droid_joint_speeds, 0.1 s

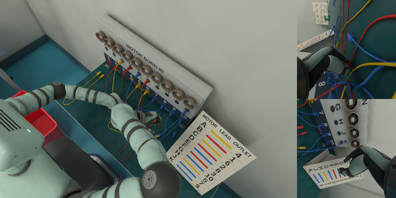R joints 137 59 -118 126 -138 102 -132, 464 -218 302, -2 -57 -82, 100 -3 0, 12, tips 13 22 104, 13 57 105, 6 36 62. L joints 55 27 -61 83 69 -43 -45, 532 -41 12, 56 -11 -82, 21 98 0, 3, tips 12 -28 105, 13 -51 106, 5 -37 62. Torso joints 228. Base. Camera 228 -337 1075, 37 27 -89, 65 -76 4

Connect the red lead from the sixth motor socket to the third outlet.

[0.00, 0.00, 0.00, 0.00, 0.00, 0.00, 0.00, 0.85, 0.000, 0.000, 0.000, 0.000, 0.000, 0.000, 0.000, 0.000, 0.000, 0.00, 0.00, 0.00, 0.00, 0.00, 0.00, 0.00, 1.00, 0.010, -0.050, -0.022, 0.011, 0.055, -0.026, 0.000, 0.000, 0.000, 0.000, 0.000, 0.000, 0.00]
